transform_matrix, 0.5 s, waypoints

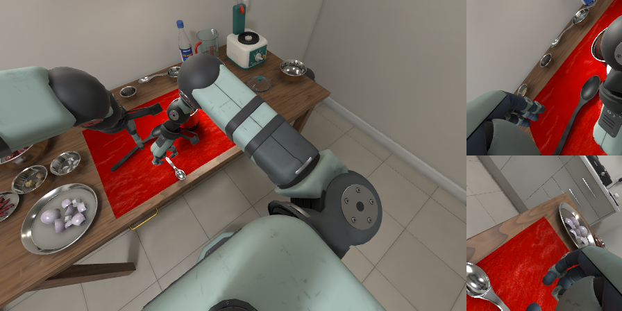R 510 -33 64, 2 5 -100, -5 100 5, 15, tips 14 20 91, 14 58 92, 5 37 63, -9 34 56. L 504 0 260, 0 0 -100, -100 0 0, 81, tips 13 10 103, 18 -89 104, 3 -89 105, -11 -90 102. Camera 109 -40 642, 40 -30 -86, -60 -80 0
right matrix: -0.999 -0.049 0.016 0.510 -0.048 0.997 0.053 -0.033 -0.018 0.052 -0.998 0.064; gripper: 0.015; thumb: 0.014 0.020 0.091; index: 0.014 0.058 0.092; middle: 0.005 0.037 0.063; ring: -0.009 0.034 0.056
left matrix: 0.000 -1.000 -0.002 0.504 -1.000 0.000 0.002 0.000 -0.002 0.002 -1.000 0.260; gripper: 0.081; thumb: 0.013 0.010 0.103; index: 0.018 -0.089 0.104; middle: 0.003 -0.089 0.105; ring: -0.011 -0.090 0.102

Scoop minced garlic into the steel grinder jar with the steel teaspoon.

right matrix: -0.998 0.054 0.014 0.541 0.055 0.997 0.052 -0.036 -0.012 0.053 -0.999 0.005; index: 0.015 0.059 0.092; ring: -0.009 0.034 0.055
left matrix: 0.000 -1.000 -0.001 0.504 -1.000 0.000 0.001 0.000 -0.001 0.001 -1.000 0.260
